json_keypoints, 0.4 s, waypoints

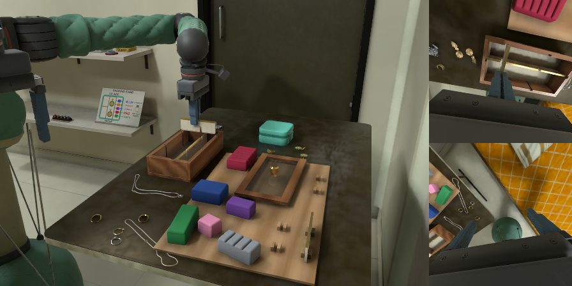R 772 -67 246, 0 0 -100, 0 -100 0, 110. L 555 478 95, 0 0 -100, 41 -91 0, 3. Camera 1320 -185 441, -66 64 -38, 70 72 -1
{"right": {"points": [772.0, -67.3, 366.5, 772.3, -2.3, 246.5, 772.4, -132.3, 246.5]}, "left": {"points": [555.1, 478.1, 214.7, 560.0, 467.7, 94.7, 550.6, 488.7, 94.7]}}

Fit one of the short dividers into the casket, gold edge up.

{"right": {"points": [772.1, -67.6, 366.6, 772.0, -2.7, 246.5, 772.0, -132.7, 246.7]}, "left": {"points": [555.2, 477.8, 208.7, 559.6, 468.7, 88.7, 551.3, 487.3, 88.7]}}
